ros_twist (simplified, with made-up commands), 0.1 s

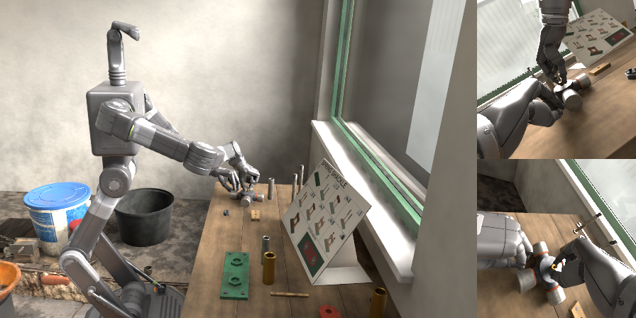R 508 3 60, 0 -1 -100, 88 47 0, 0, tips 16 37 124, 15 60 125, 7 44 64, -10 41 57, -22 41 52. L 456 58 24, 43 -36 -83, -80 27 -53, 0, tips 14 -40 123, 23 -49 125, 6 -49 125, -10 -41 60, -21 -40 54. Base. Camera 295 -1535 739, 10 94 -33, 99 -10 3

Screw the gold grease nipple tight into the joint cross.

right_twist: {linear: {x: 0.000, y: 0.000, z: 0.000}, angular: {x: 0.02, y: 0.02, z: -2.07}}
right_gripper: {position: 0.000}
right_thumb: {thumb_x: 0.000, thumb_y: 0.000, thumb_z: 0.000}
right_index: {index_x: 0.000, index_y: 0.000, index_z: 0.000}
right_middle: {middle_x: 0.000, middle_y: 0.000, middle_z: 0.000}
right_ring: {ring_x: 0.000, ring_y: 0.000, ring_z: 0.000}
right_little: {little_x: 0.000, little_y: 0.000, little_z: 0.000}
left_twist: {linear: {x: 0.000, y: 0.000, z: 0.000}, angular: {x: 0.00, y: 0.00, z: 0.00}}
left_gripper: {position: 0.000}
left_thumb: {thumb_x: 0.000, thumb_y: 0.000, thumb_z: 0.000}
left_index: {index_x: 0.000, index_y: 0.000, index_z: 0.000}
left_middle: {middle_x: 0.000, middle_y: 0.000, middle_z: 0.000}
left_ring: {ring_x: 0.000, ring_y: 0.000, ring_z: 0.000}
left_little: {little_x: 0.000, little_y: 0.000, little_z: 0.000}
cmd_vel: {linear: {x: 0.000, y: 0.000}, angular: {z: 0.00}}
